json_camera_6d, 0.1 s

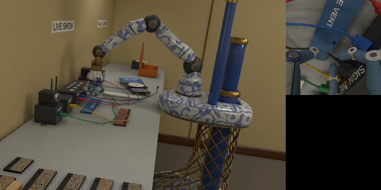R -292 -1 1620, -21 94 27, -97 -23 7, 23, tips 0 -20 133, 17 10 132, -17 10 133. Base. Camera 508, 12 -96 -27
{"arm": {"position": [-0.292, -0.001, 1.620], "rotation": [-0.128, 0.243, -0.961, -0.970, -0.232, 0.071], "gripper": 0.023, "thumb": [0.000, -0.020, 0.133], "index": [0.017, 0.010, 0.132], "middle": [-0.017, 0.010, 0.133]}, "base": [0.000, 0.000, 0.000]}

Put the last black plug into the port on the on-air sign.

{"arm": {"position": [-0.275, -0.020, 1.623], "rotation": [-0.164, 0.238, -0.957, -0.963, -0.247, 0.103], "gripper": 0.023, "thumb": [0.000, -0.020, 0.133], "index": [0.017, 0.009, 0.132], "middle": [-0.017, 0.010, 0.133]}, "base": [0.000, 0.000, 0.000]}
